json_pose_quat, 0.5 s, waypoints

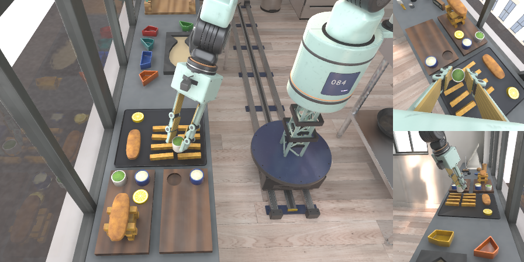R 452 -668 90, 37 -31 -88, -64 -77 0, 43. Camera 1009 -631 793, -64 3 -76, 3 100 1
{"arm": {"position": [0.452, -0.668, 0.090], "rotation": [0.084, 0.912, -0.329, 0.232], "gripper": 0.043}}

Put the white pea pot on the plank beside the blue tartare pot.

{"arm": {"position": [0.545, -0.682, 0.083], "rotation": [0.085, 0.910, -0.328, 0.238], "gripper": 0.041}}
